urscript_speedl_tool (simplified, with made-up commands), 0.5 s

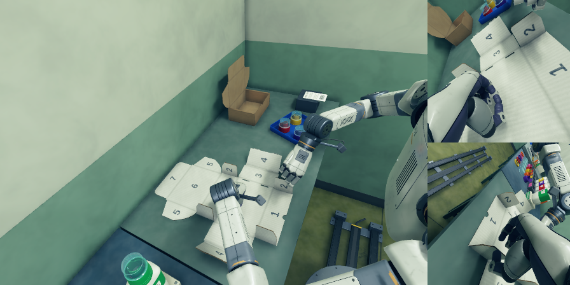R 218 704 593, -27 95 15, -47 0 -88, 10, tips 18 29 106, 18 65 108, 6 43 74, -10 40 66, -21 39 60. L 27 759 536, 0 100 0, -31 0 -95, 0, tips 18 -39 106, 20 -51 108, 6 -44 71, -10 -40 63, -22 -40 57. Base. Camera 1564, -6 64 76, 100 9 0

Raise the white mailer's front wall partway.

right: speedl(in_tool([0.001, -0.002, 0.012, -0.01, 0.01, -0.01]), a=5)
right: rq_move(249)
right: set_thumb([0.001, 0.009, 0.001])
right: set_index([0.002, -0.010, 0.000])
right: set_middle([0.000, 0.000, 0.000])
right: set_ring([0.000, 0.000, 0.000])
right: set_little([0.000, 0.000, 0.000])
left: speedl(in_tool([-0.001, 0.001, 0.015, 0.00, 0.00, 0.00]), a=5)
left: rq_move(255)
left: set_thumb([0.000, 0.000, 0.000])
left: set_index([0.000, 0.000, 0.000])
left: set_middle([0.000, 0.000, -0.004])
left: set_ring([0.000, -0.002, -0.005])
left: set_little([0.002, -0.002, -0.001])
set_base([0.000, 0.000, 0.000])
